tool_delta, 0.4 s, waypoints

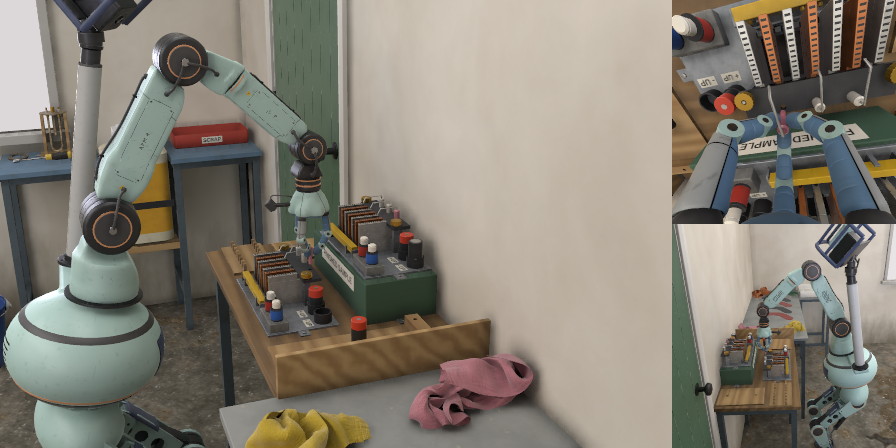R -71 663 1732, 0 100 -1, 38 1 92, 8, tips 0 -13 146, 10 5 147, -10 6 147. Base. Camera 782, 0 33 94, 100 1 0

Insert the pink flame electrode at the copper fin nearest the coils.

R500500503500500500492t500511494i486493492m513491492 B500500500
